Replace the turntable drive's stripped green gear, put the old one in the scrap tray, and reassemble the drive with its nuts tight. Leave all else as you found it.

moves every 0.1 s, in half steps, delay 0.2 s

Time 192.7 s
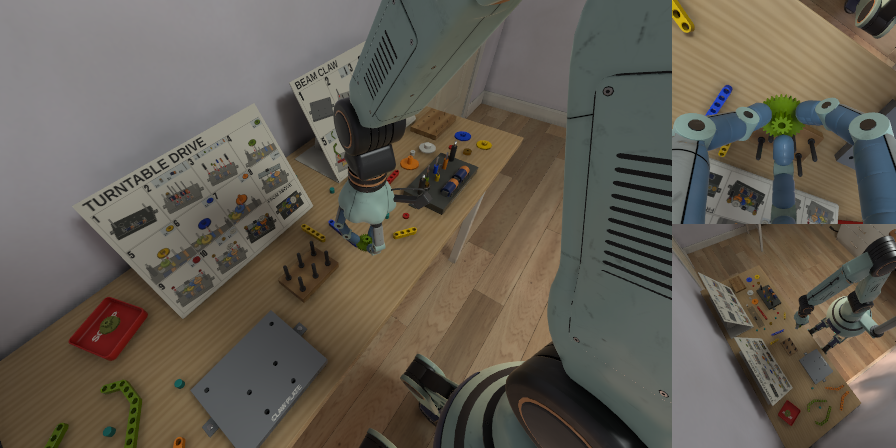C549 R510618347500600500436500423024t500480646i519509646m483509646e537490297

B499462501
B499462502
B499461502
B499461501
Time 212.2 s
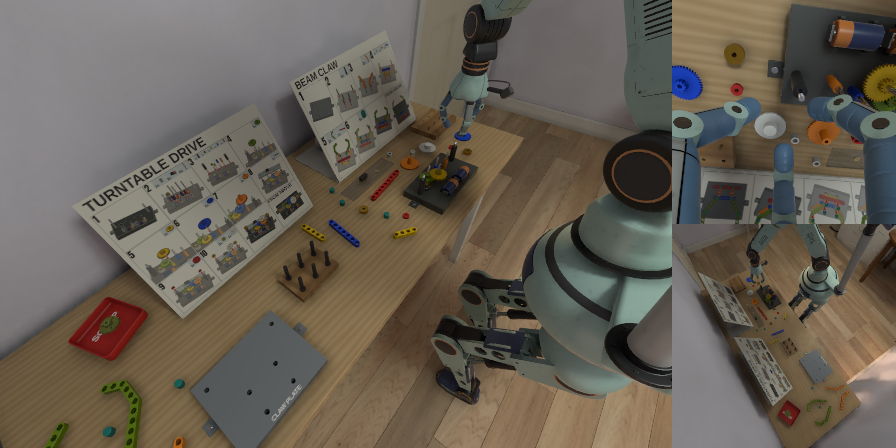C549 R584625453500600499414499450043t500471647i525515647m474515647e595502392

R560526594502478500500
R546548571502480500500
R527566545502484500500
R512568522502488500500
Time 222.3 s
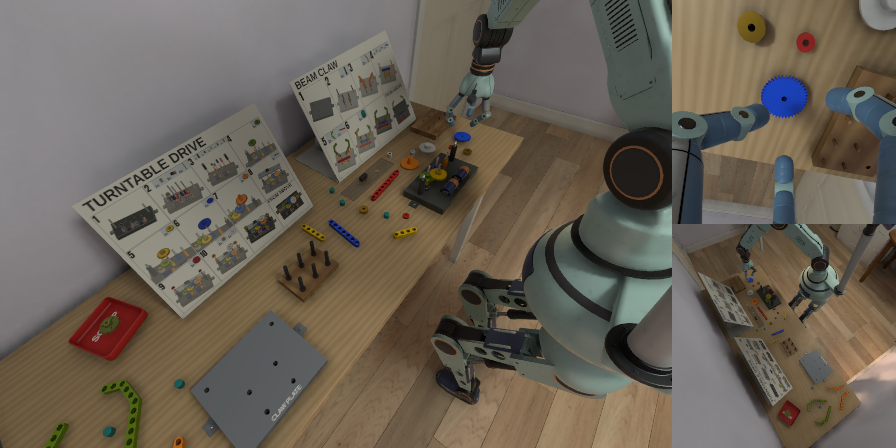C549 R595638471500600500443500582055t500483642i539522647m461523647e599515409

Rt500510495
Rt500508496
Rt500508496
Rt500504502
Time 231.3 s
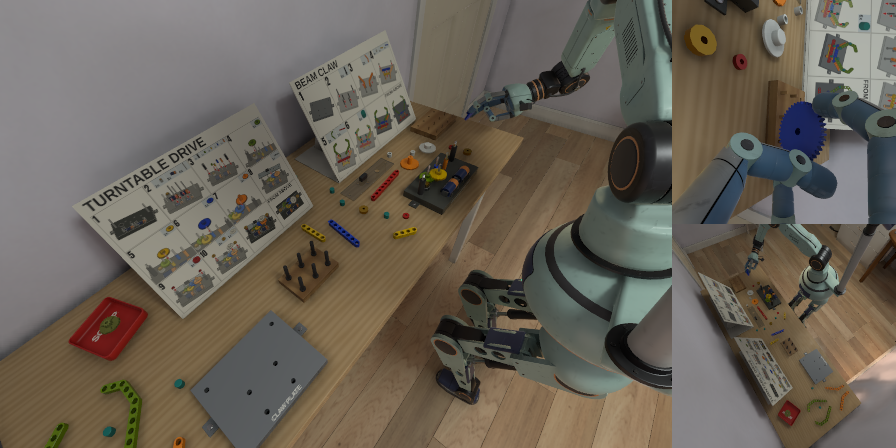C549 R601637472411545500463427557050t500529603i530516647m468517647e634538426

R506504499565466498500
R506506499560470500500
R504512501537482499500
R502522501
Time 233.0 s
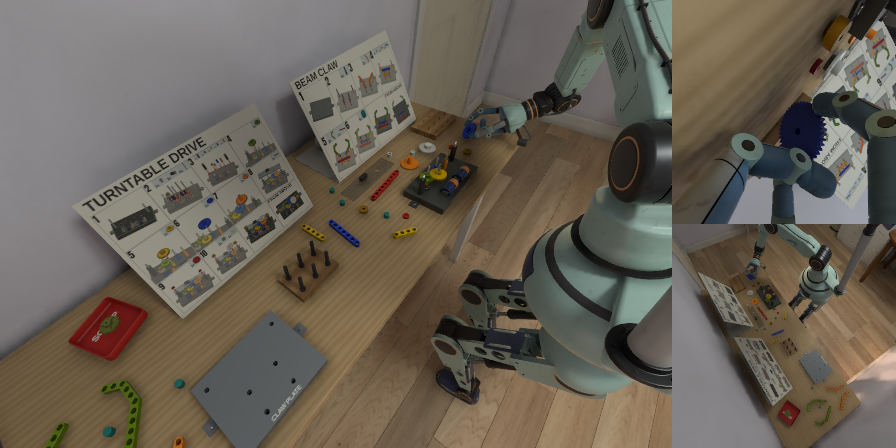C549 R603651471411546500454411500050t500528603i530516647m468517647e636550430

R500506500
R500506500
R500506500
R500508500
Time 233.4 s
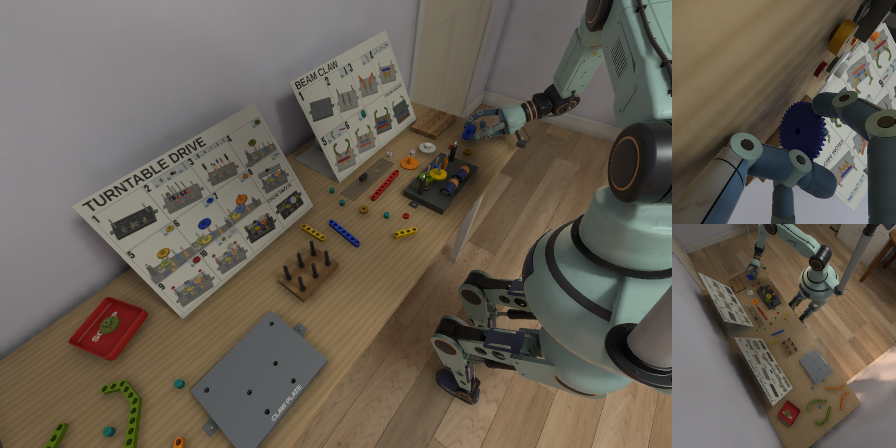C549 R603653471411546500454411500050t500529603i530516647m468517647e636551430

R500498500t500499499
Rt500498501
Rt500498501
Rt500500501
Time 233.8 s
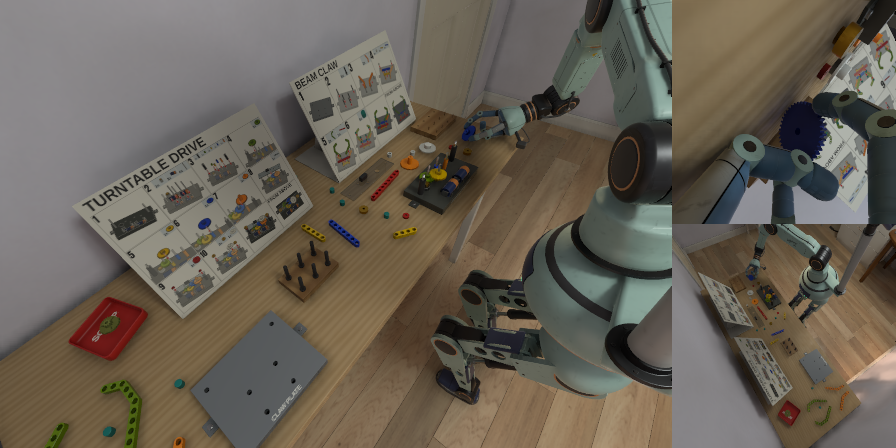C549 R603653471411546500454411500050t500528602i530516647m468517647e636551430

hold
Rt500501502
Ri506503501m494503501
R500500500500500502500t500501499
Rt500500499i506503501m494503501
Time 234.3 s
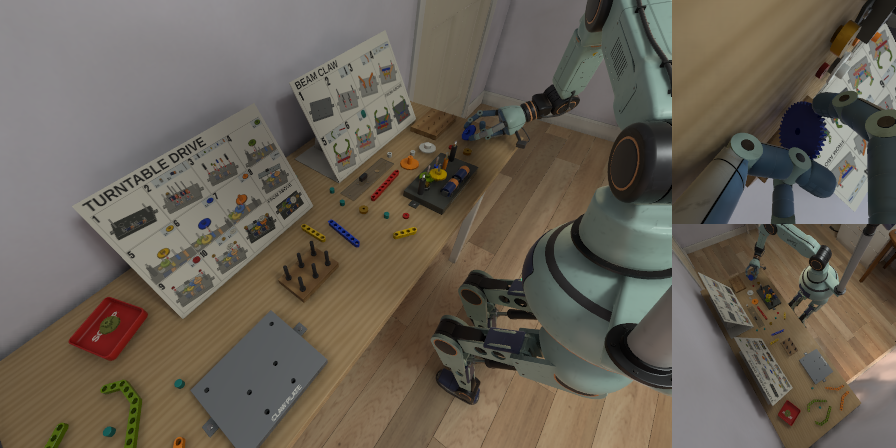C549 R603653471411546500454411500051t500529604i531517648m468517648e636551430

Ri504503500m496503500
Rm497503499
Ri502502499
Ri502502499m497502499
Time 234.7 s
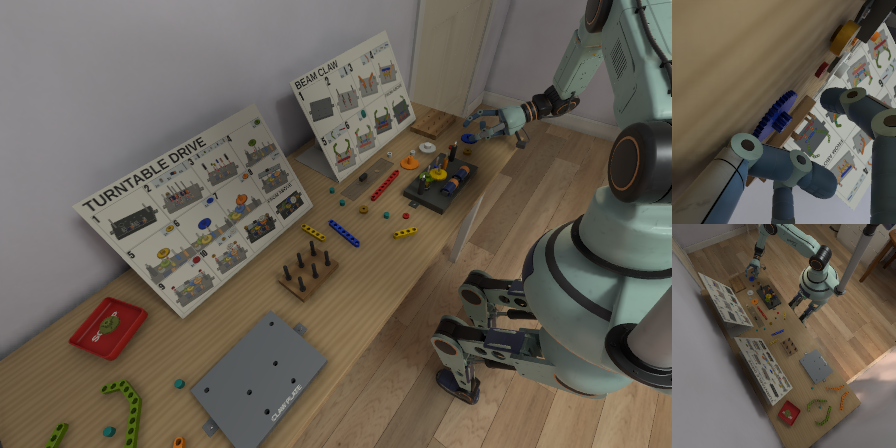C549 R603653471411545500455411500061t500529603i537521648m462521648e636552430

Ri503502499m497502499
Ri503503499m496503499
Rt500500499i504503500
Ri504503500
hold
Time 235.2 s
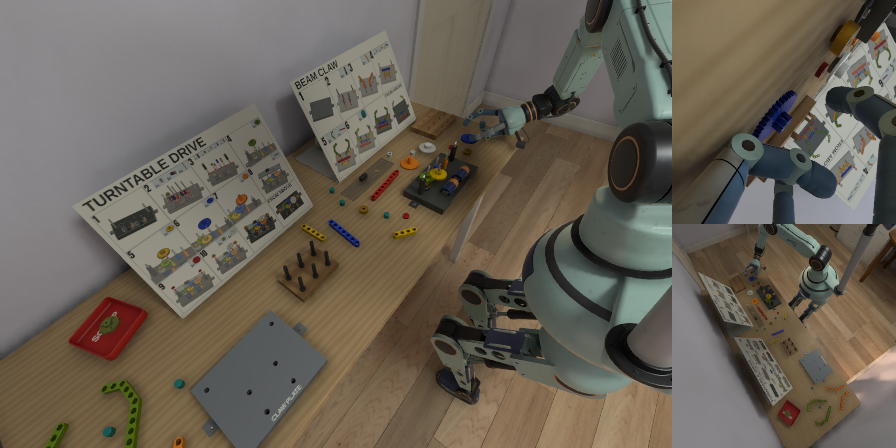C549 R603653471411545500455411500066t500529603i540523647m458524647e636552430

hold
R500490500500500498500t500499501
R500478500499500494500t500499502
R498476500500500482500t500500501
R498482499501500471500t500500499
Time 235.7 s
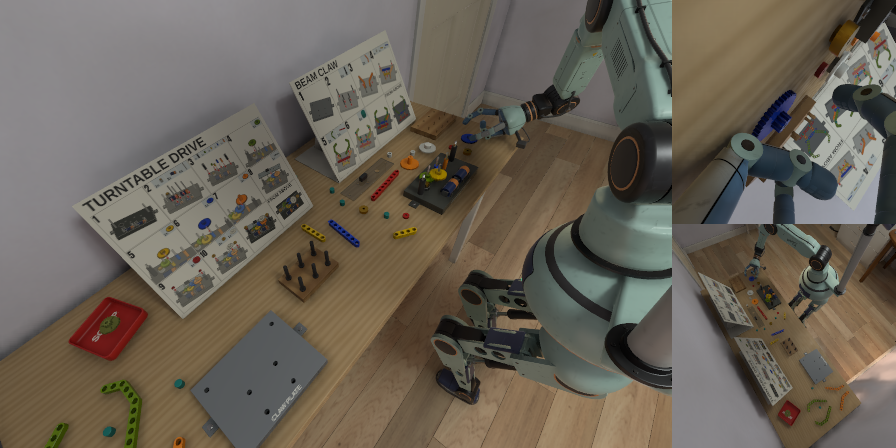C549 R603652471411546500454411500070t500528602i544525647m456525647e636549430

R498484499500500465500t500500499
R496484501499500463500
R496484501499498461500
R496484501499498461500
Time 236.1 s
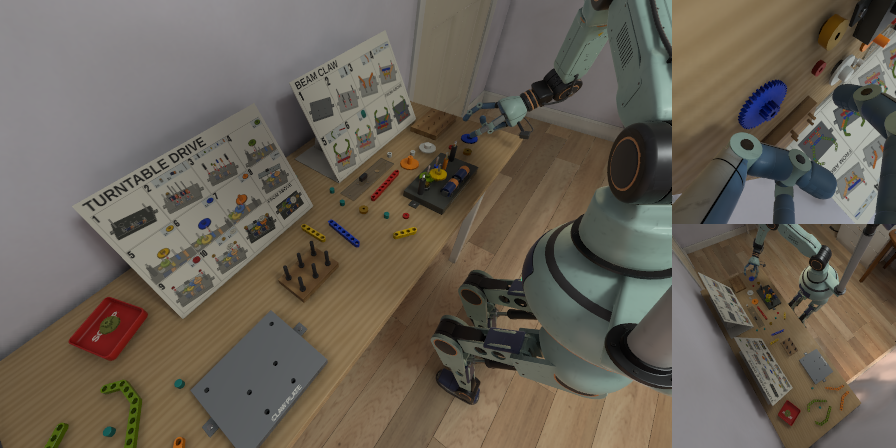C549 R603648471425567501433425500070t500528602i544525647m456525647e629536425

R496484501499500463500
R496484501499500463500
R496486499499500463500t500500499
R494484499501500461500
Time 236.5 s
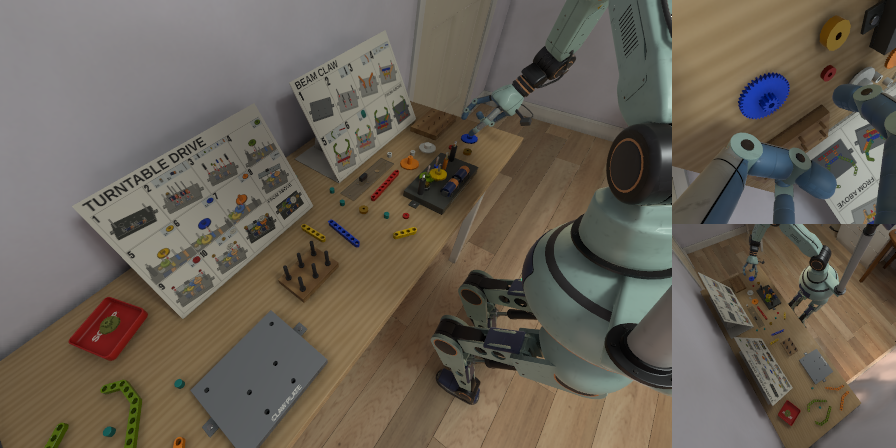C549 R603646471443582500418443501070t500528602i544526647m456525647e620525419

R494486499499500463500t500500501
R494486501499500463500
R494486501499500463500
R492486502499500463500
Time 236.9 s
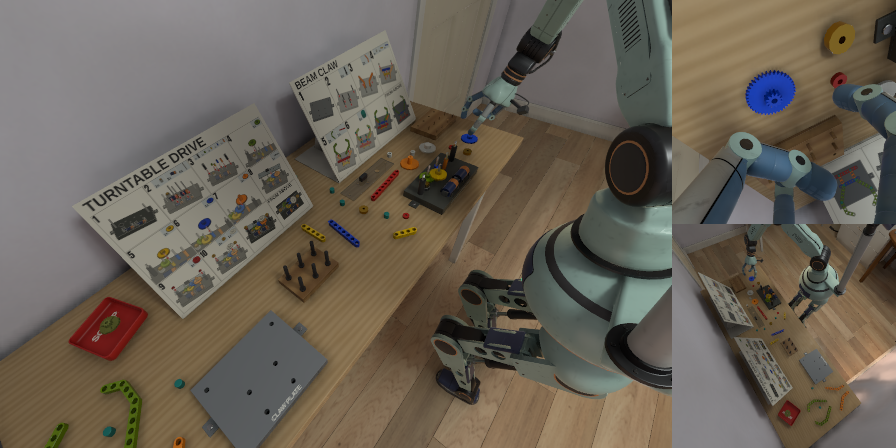C549 R602643471468595500405468501070t500528602i544526647m456525647e611518414

R492488502500500465500t500500499
R494490501501500469500
R496494501499500480500
R498498500500500492500
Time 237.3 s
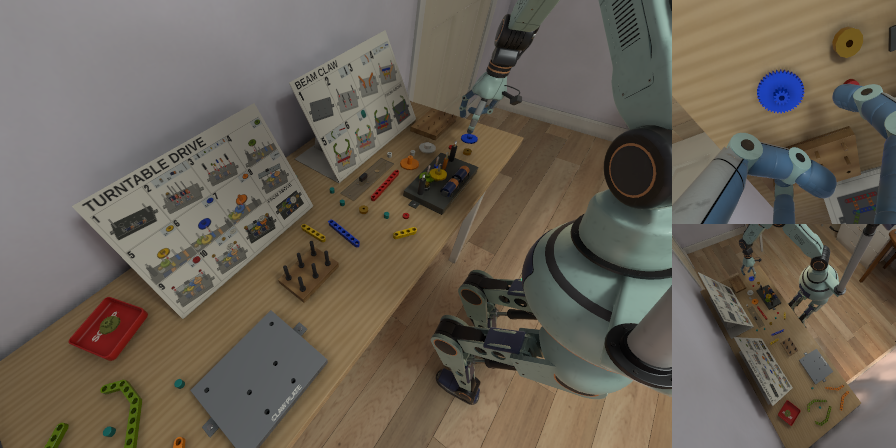C549 R602640472496600500400496500070t500528602i544526647m456525647e603516411

hold
hold
R503506497500476500500t500490517i495497499m505497500
R505514495500452500500t500455541i490494499m510494500
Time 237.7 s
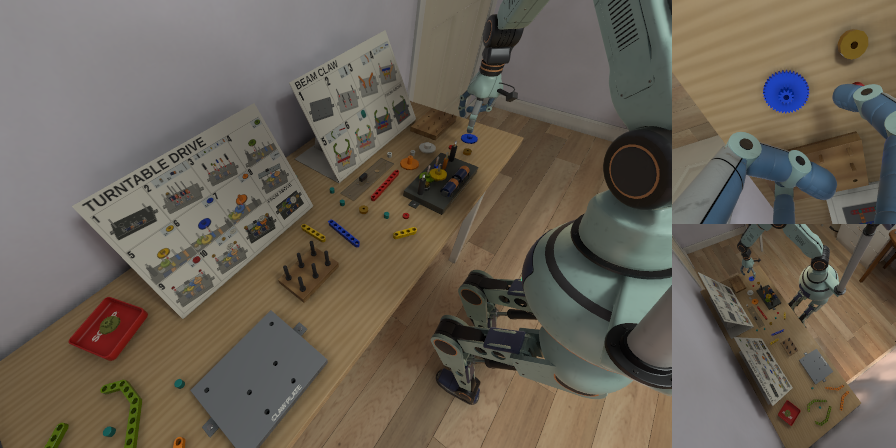C549 R601640472500600500400500500070t500528602i544526647m456525647e602516410

R505518497500440500500t500445541i490494500m510494500
R503518497500436500500i490494500m510494500
R502518500500440500500i490494500m510494500
R500516500500450500500i492495500m509495500
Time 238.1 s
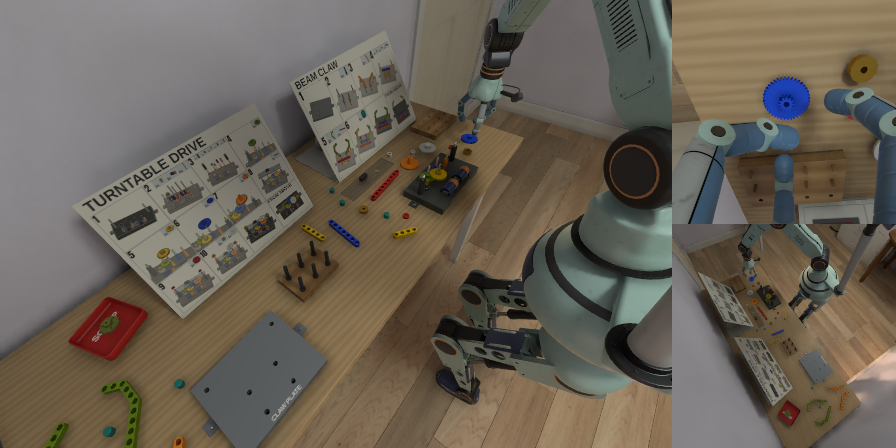C549 R602643471500600500406500465049t500483643i535520647m465520647e602517412

R498508500500472500500
Rt500499500
R500500500
hold
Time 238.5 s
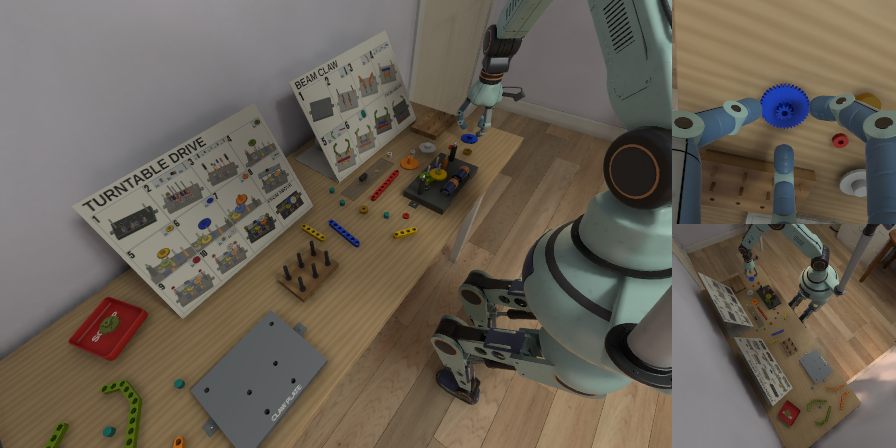C549 R602645471500600500421500439043t500471647i526515647m474515647e602518413

hold
R498502500
R494504501
R492512502
R494520501
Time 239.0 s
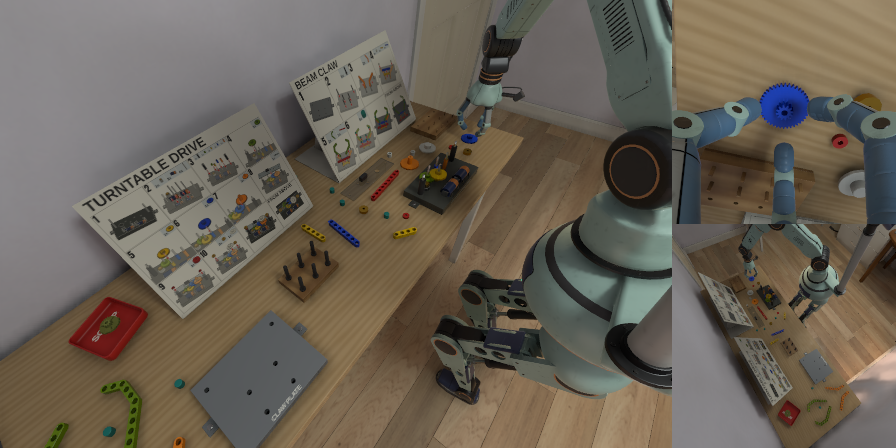C549 R602646471500600500420500439042t500471647i526515647m475514647e602519413

R497528503
R500530500
R500524500
R500516500
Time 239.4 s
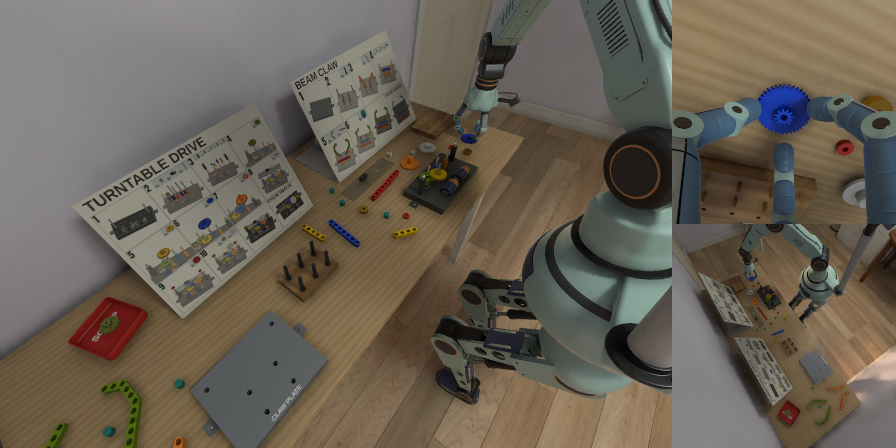C549 R601652472500600500420500439042t500471647i526515647m475514647e601522416

hold
hold
hold
Rt500505500i496498500m504498500
hold
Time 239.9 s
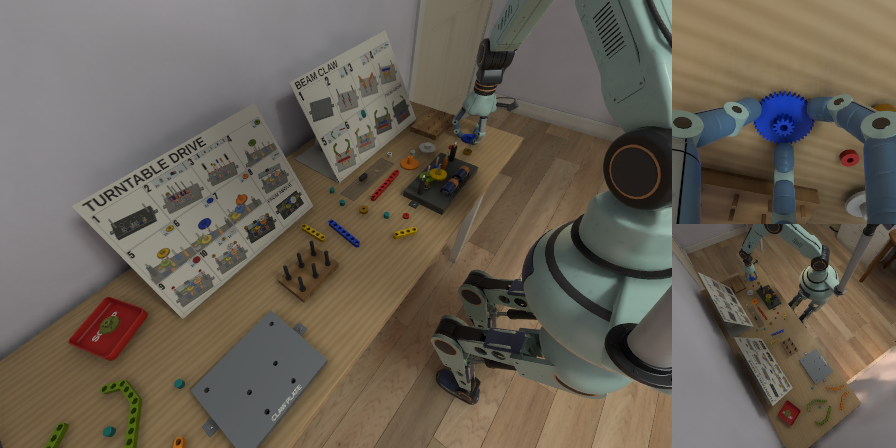C549 R601653472500600500420500439041t500471647i525515647m475514647e601523416

Rt500499500i498499500m500499500
Rt500504498i494496497m506496497
Rt500505498i493496497m507496497
Rt500507498m508496497
Ri493496498m507496498
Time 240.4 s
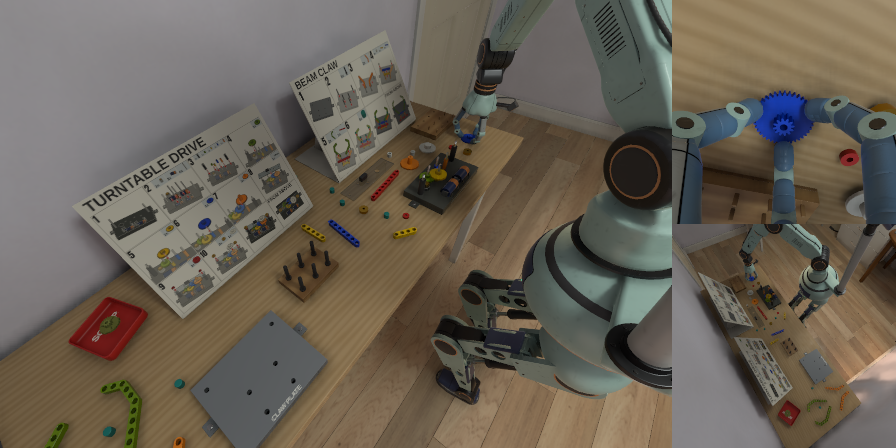C549 R601653472500600500420500439034t500476645i523512646m478512646e601523416

R500500500t500504499i492496497m508496497
Rt500505498i491495496m510495496
Rt500506498i490495496m511494496
Rt500507497i489494495m512494495
Rt500508497i487494495m513493495
Rt500509496i486493494m514493494
R500498500t500510496i485492493m515492493
R500494500
R500486500
R500474500
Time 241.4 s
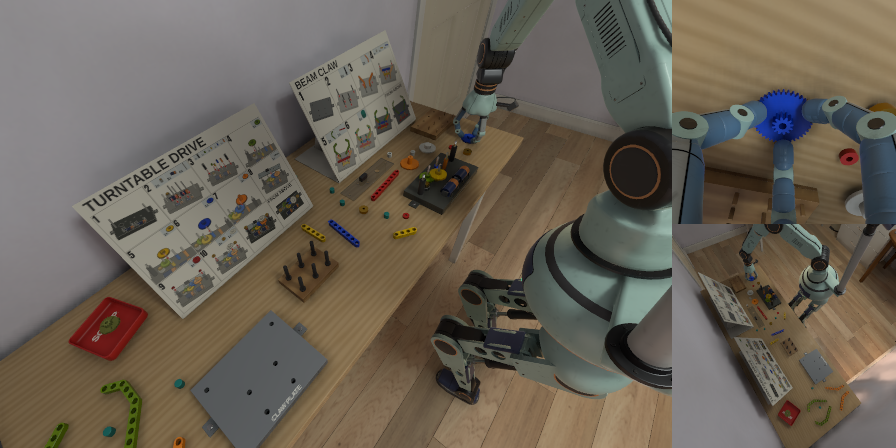C549 R601652472500600500420500439034t500476646i522512646m478512646e601523416

R500458500500498500500
R500432500500490500500
R497410495500480500500
R483404480500474500500
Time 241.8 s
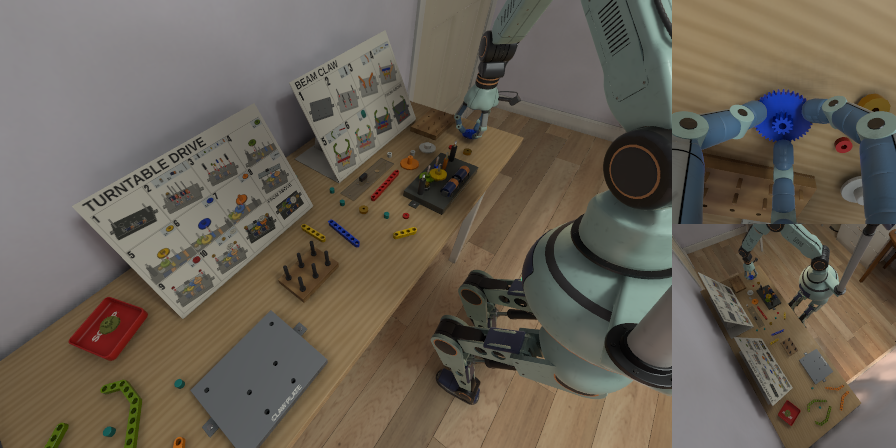C549 R601643472500600500422500437034t500476646i522512646m478512646e601517411

R463412460500472498500
R443440438498472499500
R428470423498472500500
R424492416498472500500
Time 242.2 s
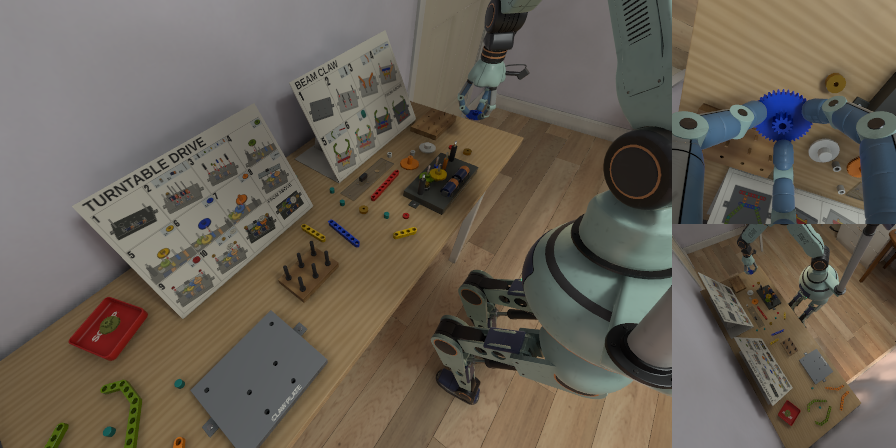C549 R594625463500600500437501423034t500476646i522512646m478512646e599505398

R423500412498472500500
R421500412500472500500
R424500416500474500500
R432500424498476500500
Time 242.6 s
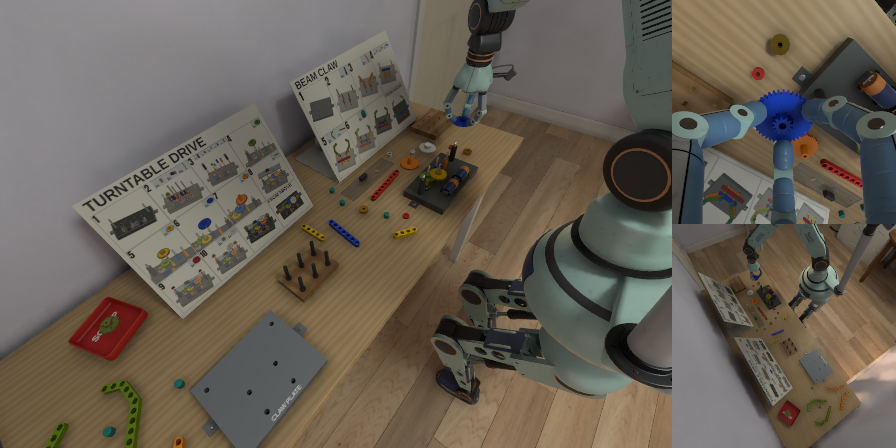C549 R579624447500600500452501412034t500476646i522512646m478512646e593499386

R443500434498480500500
R454500447498484500500
R461500458499486502500
R472502472499490502500
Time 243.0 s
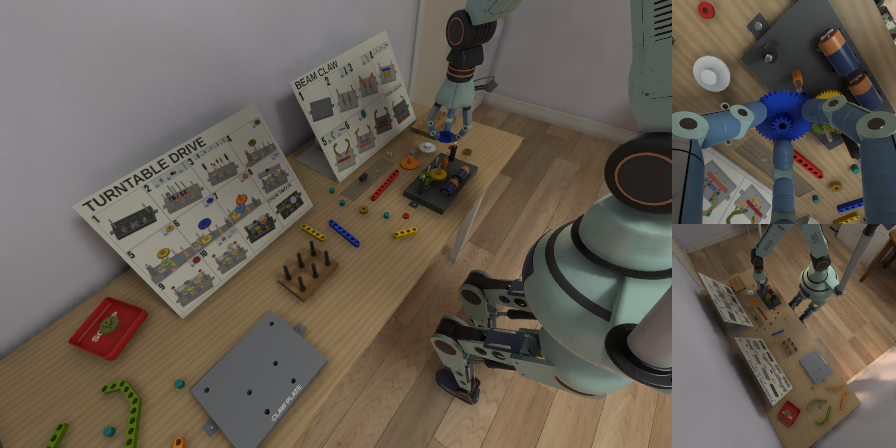C549 R565624431501600501468501405034t500476646i522512646m478512646e590496378

R483500482498494500500
R492500492
hold
hold
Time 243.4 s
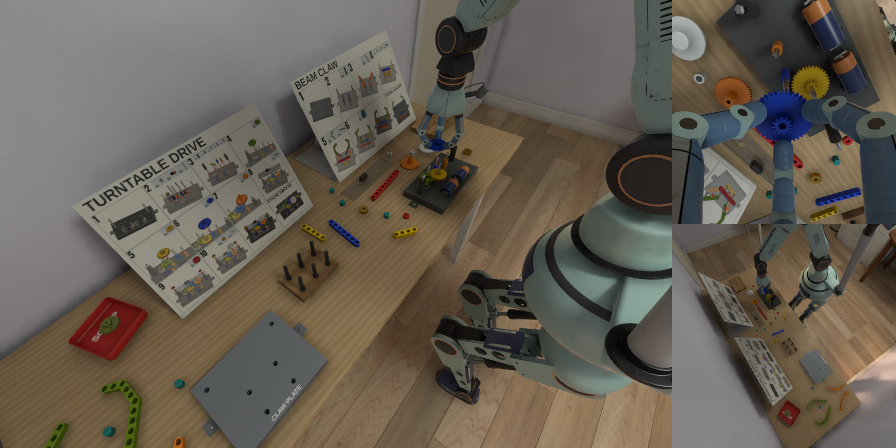C549 R560624425501600500474500403034t500476646i522512646m478512646e589495377

hold
R506510501
R511520501
R515530502
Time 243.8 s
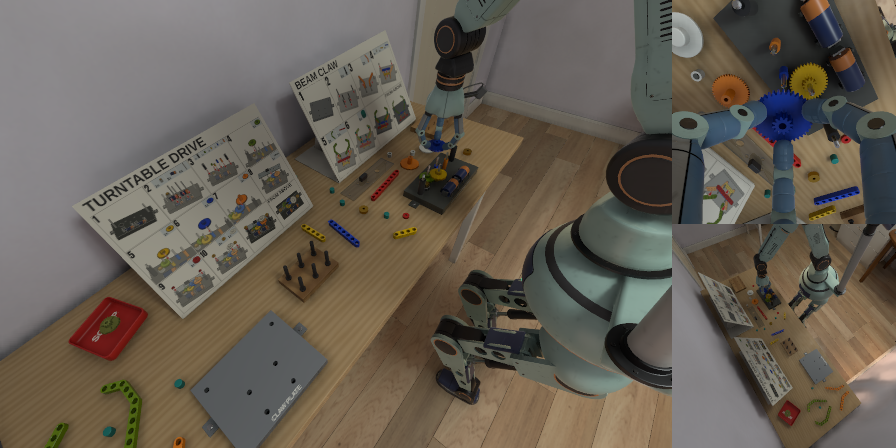C549 R560624426500600500474500404034t500476646i522512646m478512646e589496377

R515536502
R511530501
R504520501
R502510500
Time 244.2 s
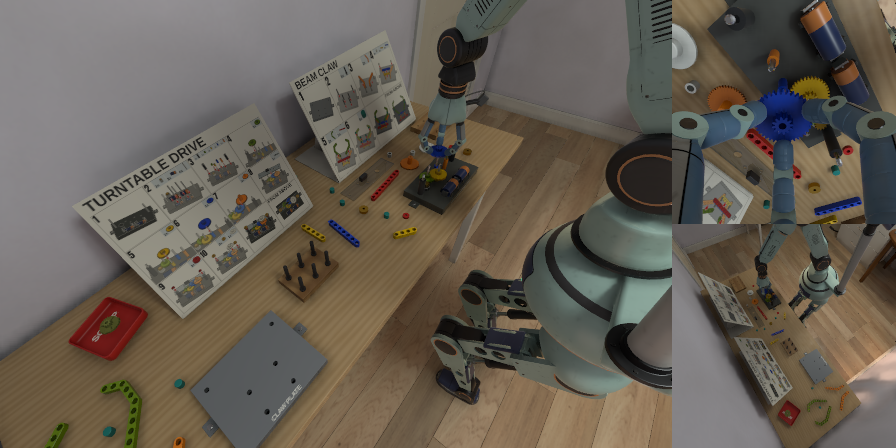C549 R563631426500600500474500403034t500476646i522512646m478512646e587498381

R500506500
R500506500
R500506500
R500506500
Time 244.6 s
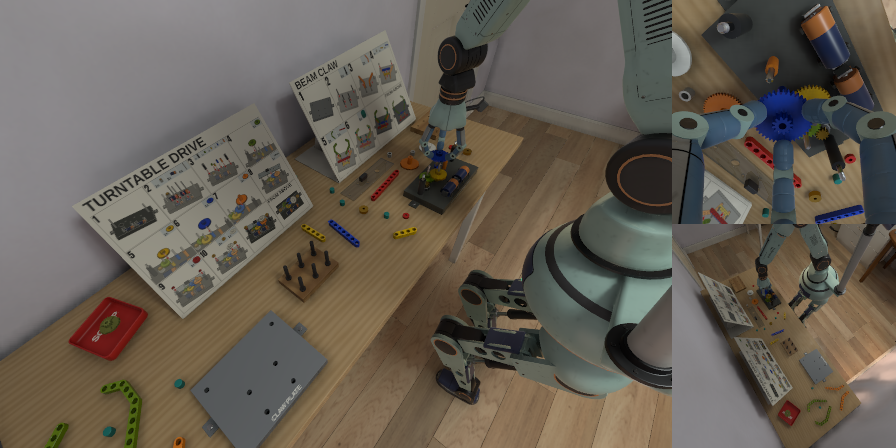C549 R563633426500600500474500404034t500476646i522512646m478512646e587499382

R500504500
hold
hold
R500508500
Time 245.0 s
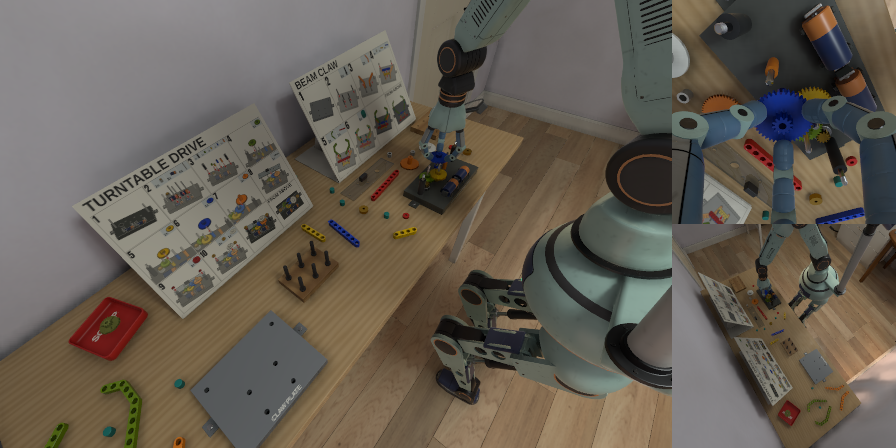C549 R563634426500600500474500404034t500476646i522512646m478512646e586500383

R500516500
R500524502
R500528502
R500522500
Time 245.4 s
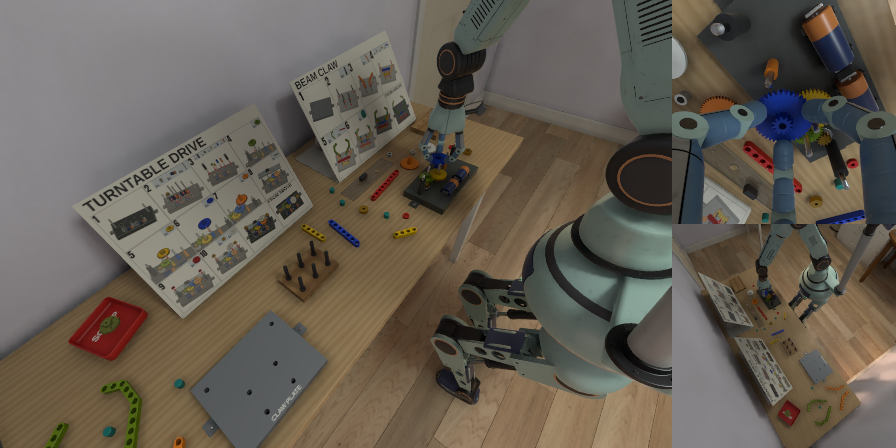C549 R563636426500600500474500404034t500476646i522512646m478512646e585501385

R500514500
hold
R500502500
hold
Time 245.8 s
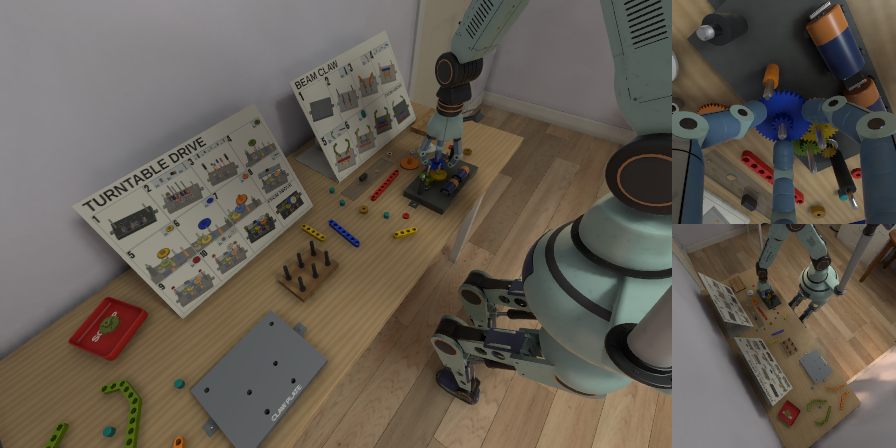C549 R563641426500600500474500403034t500476646i522512646m478512646e584503387

hold
R500500500500502500500t500511496i484492493m516492493
R500500500500504500500t500509496i487493494m513493494
R500500500500500500500t500503499i494497498m506497498
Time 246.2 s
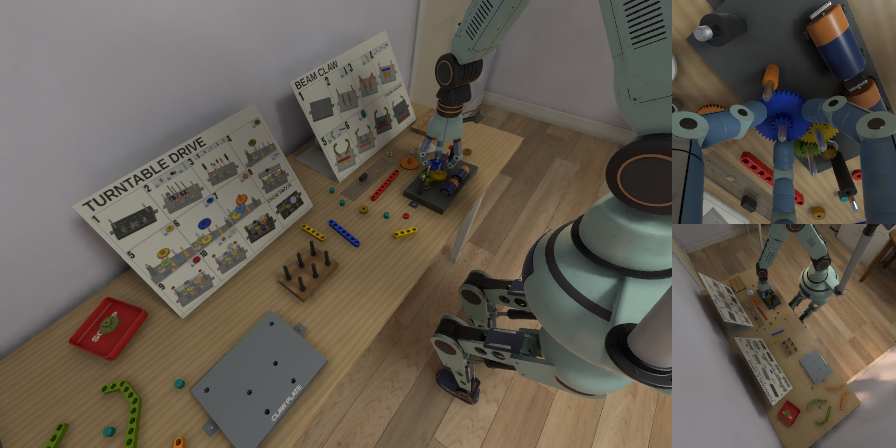C549 R563641426500600500474500404034t500476646i522512646m478512646e584503387

Rt500497501i501501500m499501500
Rt500496501i502502501m497502501
R500498500500502500500t500495501i503503501m497503501
R500488500t500496501i502502501
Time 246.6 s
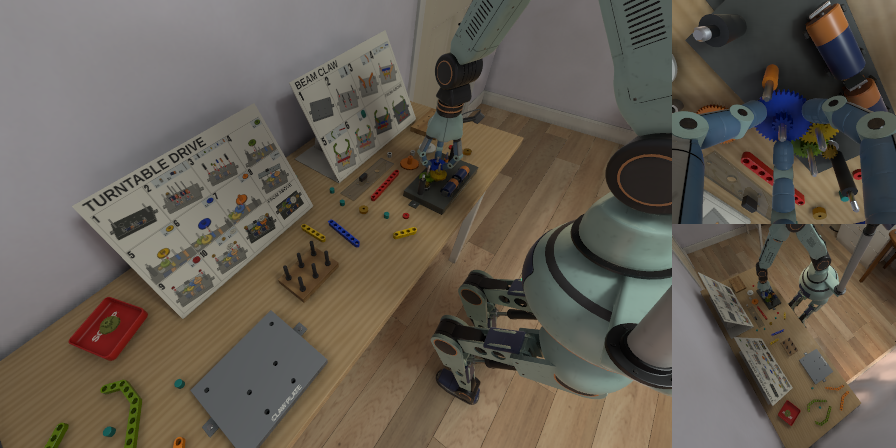C549 R563641426500600500473500404035t500474646i523512646m478512646e584503387

R500474500500498500500t500499500i501501500m499501500
R500454500
R497440503500500500500
R481444525500514500500
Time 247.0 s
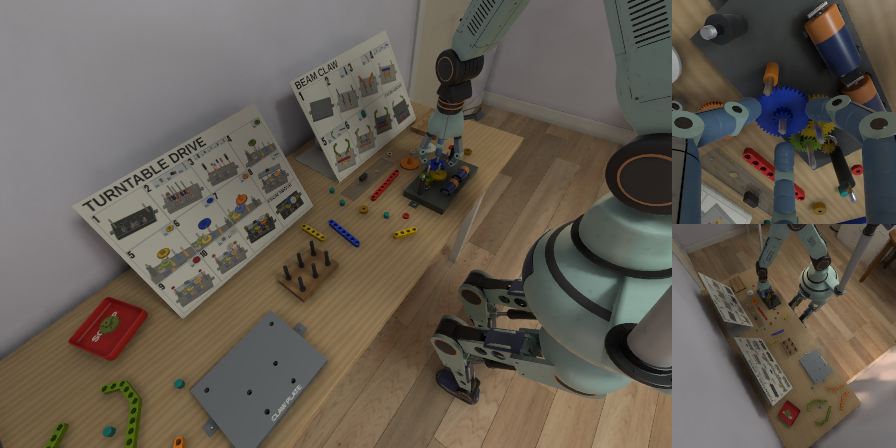C549 R563637426500600500473500404041t500471647i525514647m475515647e586500384

R463462550500530500500
R448492566500536500500
R447520569500538500500
R461544551500534500500
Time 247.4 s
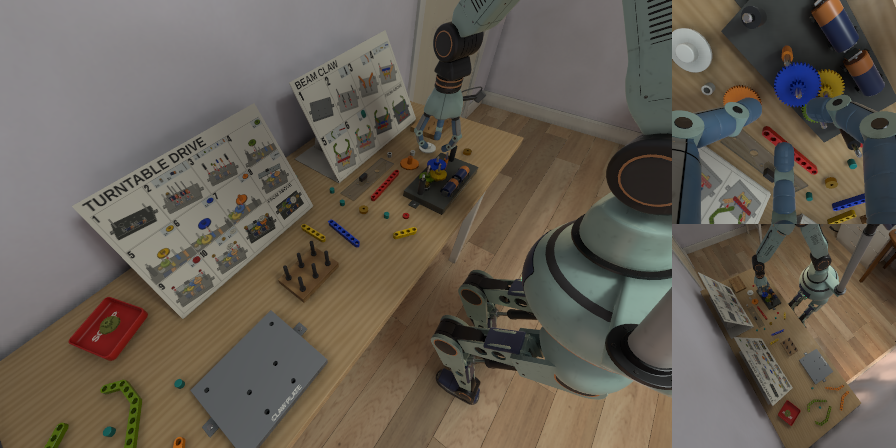C549 R558626433500600500460500408041t500471647i525514647m475514647e585500384

R477558530500530502500
R489556515500524502500
R497546505502518501500
R500534500502512501500
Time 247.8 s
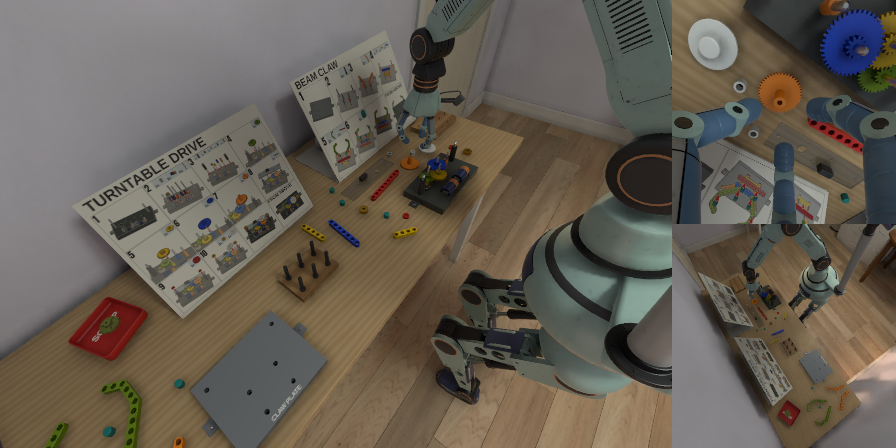C549 R550636443500600499439500421041t500471647i525514647m475514647e579510394

R500520500500508500500
R500510500500504500500
hold
hold
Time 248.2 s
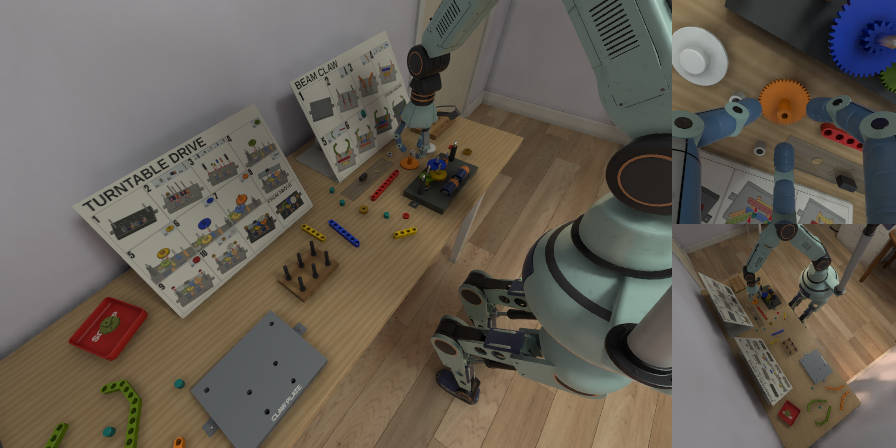C549 R550643443500600500432500426041t500471647i525514647m475514647e578513396

R500500500500502500500t500505500i496497500m505497500
R500500500500504500500
R500500500500500500500t500505500i496498500
Rt500504499i495497498m505497498
